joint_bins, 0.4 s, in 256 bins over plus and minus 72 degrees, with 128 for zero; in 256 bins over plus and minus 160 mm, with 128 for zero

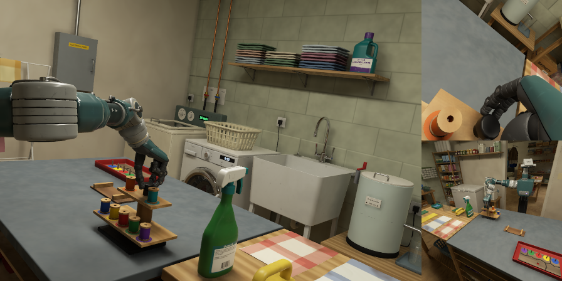R joints 121 69 -120 109 73 -59 48, 558 -295 160, 0 0 -100, 100 -5 0, 27, tips 8 26 124, 27 66 126, 7 70 127, -10 43 56, -22 42 51. Torso joints 675. Base. Camera -59 -1075 454, 73 67 -15, 68 -72 15

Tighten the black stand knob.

136 130 135 131 137 115 123 131 132 118 129 126 140 128 128 139 127 128 127 131 128 126 132 128 128 128 128
